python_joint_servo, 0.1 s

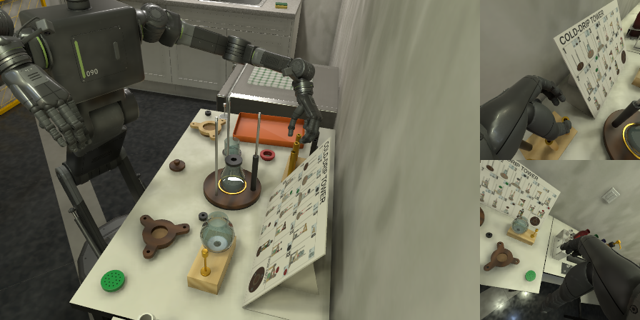R joints 86 68 -51 122 -96 92 -143, 398 -268 409, 0 0 -100, 97 26 0, 96, tips 15 -12 123, 21 106 124, 4 106 125, -13 107 122, -28 104 102. L joints 48 58 -40 73 94 -57 3, 558 369 185, -4 -50 -86, -100 7 0, 36, tips 15 -22 124, 24 -72 125, 6 -73 125, -10 -40 66, -21 -39 60. Torso joints 381. Base. Camera 1048 -465 803, -52 60 -61, 73 68 4
right.servo_j([1.497, 1.180, -0.883, 2.122, -1.668, 1.601, -2.504])
right.gripper.move(0.096)
right.move_thumb(0.015, -0.012, 0.123)
right.move_index(0.021, 0.106, 0.124)
right.move_middle(0.004, 0.106, 0.125)
right.move_ring(-0.013, 0.107, 0.122)
right.move_little(-0.028, 0.104, 0.102)
left.servo_j([0.836, 1.005, -0.702, 1.270, 1.648, -0.994, 0.059])
left.gripper.move(0.036)
left.move_thumb(0.015, -0.022, 0.124)
left.move_index(0.024, -0.072, 0.125)
left.move_middle(0.006, -0.073, 0.125)
left.move_ring(-0.010, -0.040, 0.066)
left.move_little(-0.021, -0.039, 0.060)
torso.move(0.381)
base.move(0.000, 0.000, 0.000)

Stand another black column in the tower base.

left.servo_j([0.932, 0.930, -0.674, 0.986, 1.694, -1.104, -0.150])
left.move_index(0.023, -0.072, 0.125)
left.move_ring(-0.010, -0.040, 0.067)
